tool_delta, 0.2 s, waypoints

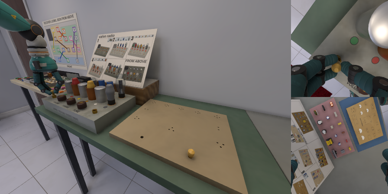R 383 -98 -241, 0 100 1, -66 -1 75, 126, tips 0 -75 146, 12 74 147, -12 74 147. L -418 163 459, 1 100 1, 98 -1 18, 3, tips 0 9 144, 12 -11 146, -12 -10 145. Base. Head 49 23. Camera 236, 0 39 92, 100 0 0

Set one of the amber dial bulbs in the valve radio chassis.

R500500500 L498500500500500556498t500490495i500508497m500506497 B500500500
